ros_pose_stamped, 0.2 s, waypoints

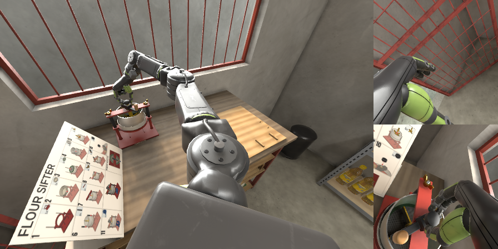R 544 -568 249, -1 1 -100, 87 49 0, 21, tips 15 25 124, 24 62 125, 7 60 126, -10 40 65, -21 39 59. L 375 343 416, 1 0 -100, -98 -17 -1, 96, tips 15 12 123, 21 -106 124, 4 -106 125, -13 -107 122, -28 -104 102. Base. Head -72 42. Camera 49 -80 642, 23 -71 -67, -95 -31 0
right_pose: {position: {x: 0.5436, y: -0.5685, z: 0.2491}, orientation: {x: -0.503, y: -0.864, z: -0.001, w: 0.006}}
right_gripper: {position: 0.0210}
right_thumb: {thumb_x: 0.0152, thumb_y: 0.0252, thumb_z: 0.1243}
right_index: {index_x: 0.0236, index_y: 0.0622, index_z: 0.1253}
right_middle: {middle_x: 0.0065, middle_y: 0.0602, middle_z: 0.1257}
right_ring: {ring_x: -0.0097, ring_y: 0.0403, ring_z: 0.0653}
right_little: {little_x: -0.0214, little_y: 0.0389, little_z: 0.0593}
left_pose: {position: {x: 0.3748, y: 0.3435, z: 0.4157}, orientation: {x: -0.766, y: 0.642, z: -0.005, w: 0.003}}
left_gripper: {position: 0.0960}
left_thumb: {thumb_x: 0.0150, thumb_y: 0.0120, thumb_z: 0.1231}
left_index: {index_x: 0.0211, index_y: -0.1057, index_z: 0.1242}
left_middle: {middle_x: 0.0040, middle_y: -0.1062, middle_z: 0.1253}
left_ring: {ring_x: -0.0125, ring_y: -0.1069, ring_z: 0.1215}
left_little: {little_x: -0.0281, little_y: -0.1044, little_z: 0.1022}
base: {forward: 0.0000, left: 0.0000, turn_left: 0.000}
head: {pan: -1.257, tilt: 0.732}

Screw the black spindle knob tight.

right_pose: {position: {x: 0.5440, y: -0.5695, z: 0.2496}, orientation: {x: -0.544, y: -0.839, z: -0.001, w: 0.006}}
right_gripper: {position: 0.0052}
right_thumb: {thumb_x: 0.0160, thumb_y: 0.0381, thumb_z: 0.1213}
right_index: {index_x: 0.0226, index_y: 0.0562, index_z: 0.1233}
right_middle: {middle_x: 0.0056, middle_y: 0.0530, middle_z: 0.1224}
right_ring: {ring_x: -0.0097, ring_y: 0.0402, ring_z: 0.0626}
right_little: {little_x: -0.0204, little_y: 0.0399, little_z: 0.0563}
left_pose: {position: {x: 0.3747, y: 0.3433, z: 0.4158}, orientation: {x: -0.766, y: 0.642, z: -0.005, w: 0.003}}
head: {pan: -1.254, tilt: 0.732}
